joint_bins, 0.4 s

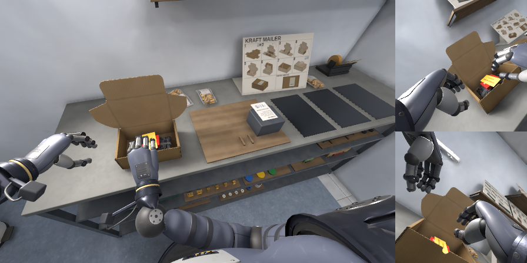R joints 5 -1 -64 113 100 64 -116, 445 84 976, 86 3 -50, 50 2 87, 16, tips 15 31 125, 21 62 126, 4 63 125, -13 63 121, -28 65 109. L joints 45 89 -59 139 33 -29 63, 450 224 1001, 33 -30 -89, -86 31 -42, 29, tips 15 -24 124, 21 -68 126, 4 -69 125, -12 -70 122, -28 -72 109. Torso joints 689. Base. Head -16 50. Camera 124 -20 1396, 62 -17 -77, -27 -96 0

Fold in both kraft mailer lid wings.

128 128 128 129 128 128 126 42 128 128 128 128 128 128 128 128 128 128 128 128 128 128 128 128 128 128 128 129 128 127 77 128 128 128 128 128 128 128 128 128 128 128 128 128 128 128 128 128 128 128 128 128
